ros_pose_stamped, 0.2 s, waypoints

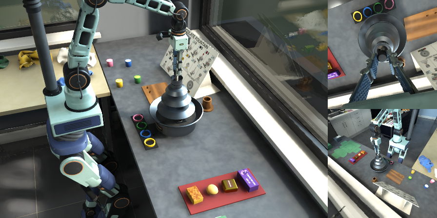R 480 -34 1096, -1 0 -100, 8 100 0, 27. Base. Camera -76 -1336 1971, 28 74 -62, 94 -35 0
pose: {position: {x: 0.4795, y: -0.0344, z: 1.0961}, orientation: {x: -0.038, y: -0.999, z: 0.000, w: 0.003}}
gripper: {position: 0.0265}
base: {forward: 0.0000, left: 0.0000, turn_left: 0.000}

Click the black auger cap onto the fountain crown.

pose: {position: {x: 0.4795, y: -0.0344, z: 1.0911}, orientation: {x: -0.038, y: -0.999, z: 0.000, w: 0.003}}
gripper: {position: 0.0000}
base: {forward: 0.0000, left: 0.0001, turn_left: 0.000}
